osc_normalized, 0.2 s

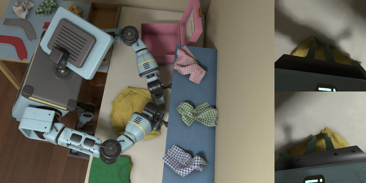R 615 -81 814, 23 -7 -97, -30 -96 0, 28. L 617 85 814, 24 7 -97, 28 -96 0, 28. Base. Camera 578 -639 2399, -7 43 -90, 99 13 -1

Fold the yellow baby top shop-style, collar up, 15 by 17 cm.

[-0.017, -0.007, 0.106, 0.014, 0.014, 0.022, 0.49, -0.017, 0.011, 0.099, 0.000, 0.008, -0.022, 0.50, 0.000, 0.000, 0.000]
